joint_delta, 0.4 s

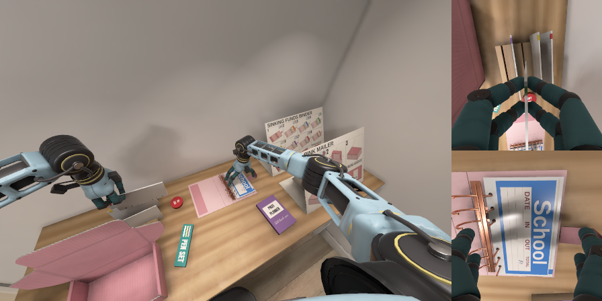R joints 59 34 -73 59 -109 75 -71, 565 -257 846, 0 5 -100, 9 -100 -4, 112, tips 19 -71 128, 19 71 128, -19 72 128, -19 -71 129. L joints 95 54 -96 108 -98 84 58, 492 225 1042, 15 6 -99, 99 6 16, 0, tips 19 6 131, 19 -8 130, -19 -7 131, -19 7 130. Torso joints 778. Base. Camera 134 -27 1484, 69 -24 -68, -33 -94 0

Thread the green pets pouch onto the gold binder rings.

R551579528583543614566500t500506504i500493504m500492504r500507504 L513411475585335490573500t500488494i500517490m500518490r500483490 B500500500
